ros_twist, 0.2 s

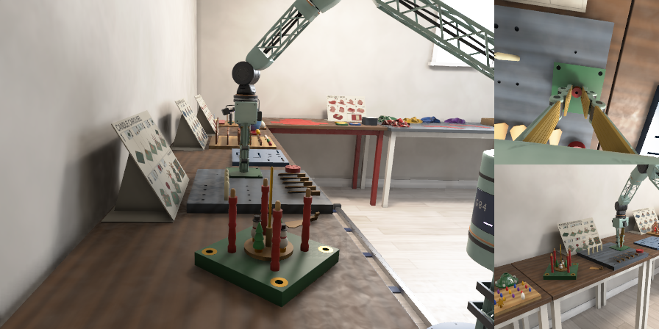R 874 -323 66, 0 0 -100, 1 -100 0, 25. Camera 917 1035 381, -4 -97 -22, -100 3 3

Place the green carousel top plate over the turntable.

twist: {linear: {x: 0.000, y: -0.001, z: 0.030}, angular: {x: 0.00, y: 0.00, z: 0.00}}
gripper: {position: 0.017}
